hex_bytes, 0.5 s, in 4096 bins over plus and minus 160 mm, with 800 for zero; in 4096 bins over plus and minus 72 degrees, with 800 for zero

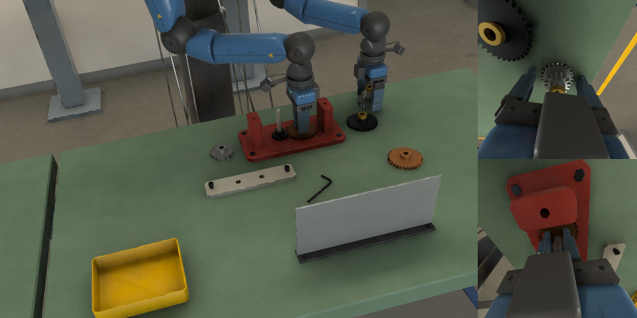R 93 767 1080, 0 100 0, 22 0 -98, 25. L 302 793 1220, 0 100 0, -22 0 98, 82. Base. Camera 807, -6 63 78, 100 10 0

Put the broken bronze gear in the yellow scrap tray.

7FE80071E800800800D628236BD51C800800800000800800800
